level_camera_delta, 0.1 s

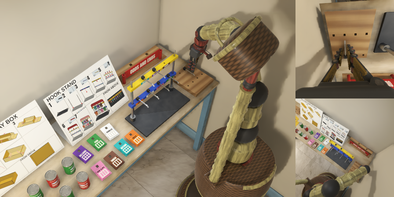R 286 1398 1381, -8 99 7, -69 0 -72, 14. Base. Camera 1481, 1 78 63, 100 -1 0

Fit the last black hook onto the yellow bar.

R499500500500500500500 B500500500
